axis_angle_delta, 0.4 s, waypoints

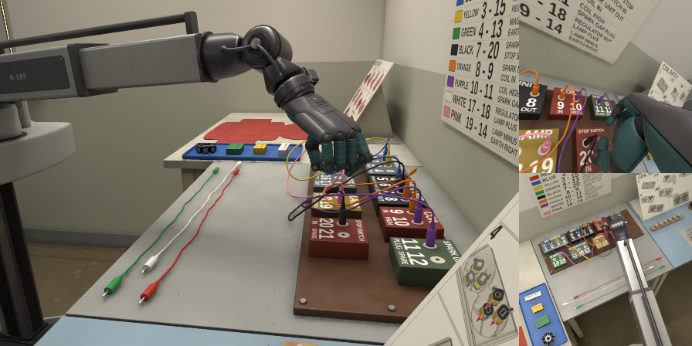R 864 -165 119, 9 3 -100, 83 -56 6, 6, tips 17 30 104, 18 66 105, 6 36 87, -8 31 78, -18 33 70. Base. Camera 861 -760 314, -19 93 -30, 98 20 -2

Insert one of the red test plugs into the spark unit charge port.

position: -9.1 -6.7 -1.9; rotation: -0.84 0.35 0.41 25.3; gripper: 0.6; thumb: 0.0 0.0 0.0; index: 0.0 0.0 0.0; middle: 0.0 0.0 0.0; ring: 0.0 -0.1 -0.1; little: 0.0 0.0 0.0
base: 0.0 0.0 0.0
